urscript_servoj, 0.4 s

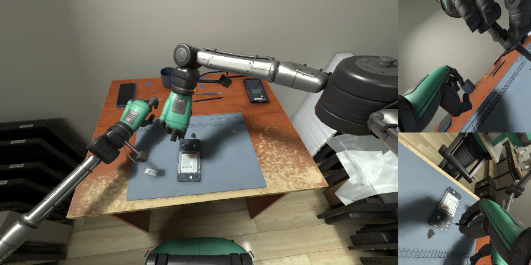R joints 91 10 -93 70 116 -85 -119, 458 62 846, 16 19 -97, -98 15 -13, 1, tips 13 35 124, 21 50 123, 4 52 123, -9 33 67, -19 34 62. L joints 9 39 -22 106 -19 -3 46, 574 162 824, 74 -24 -63, -53 37 -76, 11, tips 17 -29 106, 18 -65 108, 7 -44 74, -10 -40 66, -21 -39 60. Torso joints 218. Base. Head 0 44. Camera 148 1 1259, 60 0 -80, 0 -100 0
servoj([1.5920, 0.1799, -1.6220, 1.2240, 2.0208, -1.4891, -2.0745]) # right
rq_move(253) # right
set_thumb([0.013, 0.035, 0.124]) # right
set_index([0.021, 0.050, 0.123]) # right
set_middle([0.004, 0.052, 0.123]) # right
set_ring([-0.009, 0.033, 0.067]) # right
set_little([-0.019, 0.034, 0.062]) # right
servoj([0.1567, 0.6758, -0.3897, 1.8516, -0.3238, -0.0602, 0.7987]) # left
rq_move(227) # left
set_thumb([0.017, -0.029, 0.106]) # left
set_index([0.018, -0.065, 0.108]) # left
set_middle([0.007, -0.044, 0.074]) # left
set_ring([-0.010, -0.040, 0.066]) # left
set_little([-0.021, -0.039, 0.060]) # left
set_torso([0.218])
set_base([0.000, 0.000, 0.0000])
set_head([0.0025, 0.7664])

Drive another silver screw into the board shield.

servoj([1.6068, 0.2101, -1.6452, 1.2691, 2.0394, -1.4188, -1.9803]) # right
rq_move(255) # right
set_thumb([0.012, 0.038, 0.124]) # right
set_index([0.021, 0.049, 0.123]) # right
set_middle([0.004, 0.050, 0.122]) # right
set_ring([-0.009, 0.032, 0.068]) # right
set_little([-0.019, 0.033, 0.063]) # right
servoj([0.1575, 0.6779, -0.3898, 1.8542, -0.3229, -0.0619, 0.7994]) # left
rq_move(225) # left
set_thumb([0.017, -0.028, 0.106]) # left
set_base([0.000, 0.000, 0.0004])
set_head([0.0038, 0.7662])
